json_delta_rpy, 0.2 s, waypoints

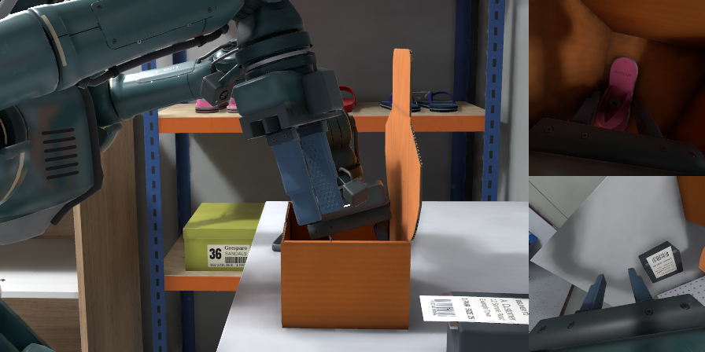R 477 -373 204, 28 -12 -95, 41 91 0, 40. L 540 -47 34, 27 0 -96, -96 0 -27, 57. Base. Camera 477 -1039 346, -7 98 -17, 100 7 -1

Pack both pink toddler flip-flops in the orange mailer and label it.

{"right": {"position": {"x": -0.2, "y": 0.2, "z": -0.1}}, "left": {"position": {"x": -4.6, "y": 1.3, "z": 31.9}, "rotation": {"roll": 0.0, "pitch": 0.2, "yaw": 0.0}}, "base": {"forward": -0.1, "left": 0.1, "turn_left": 0.0}}
